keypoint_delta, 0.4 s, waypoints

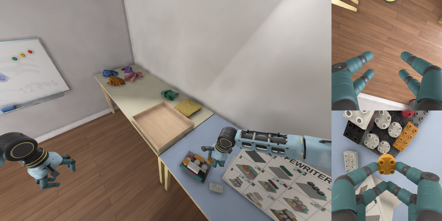R 267 630 291, 2 100 1, 7 -2 100, 24, tips 19 -20 129, 19 20 130, -19 4 125, -19 -5 126. L -428 518 179, 0 100 1, -49 1 -87, 45, tips 18 31 131, 19 -30 131, -19 -31 131, -19 30 131. Base. Camera 739, 0 67 74, 100 0 0

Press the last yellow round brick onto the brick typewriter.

R463484460491500519509499484t500530484i500455469m500472478r500529477 L500500500502500504498500496t500500500i500500500m500500500r500500500 B500500500
